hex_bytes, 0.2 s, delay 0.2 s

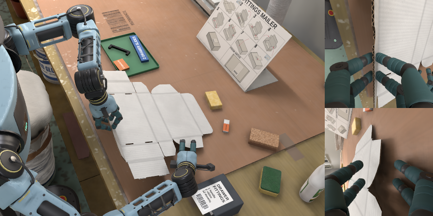R 175 1016 700, 16 49 85, 7 86 -51, 50, tips 18 -33 131, 19 33 131, -19 33 131, -19 -33 131. L -95 920 737, 26 96 9, 90 -28 35, 0, tips 19 0 128, 19 -13 129, -19 -13 129, -19 -1 129. Base. Camera 1061, 6 75 66, 100 -8 0

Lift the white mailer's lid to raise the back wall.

80875B93280080080094880081C7F38007C87F38007C87F38008387EF8007E9868800800800FFF800800800800800800800800800800800800800800800
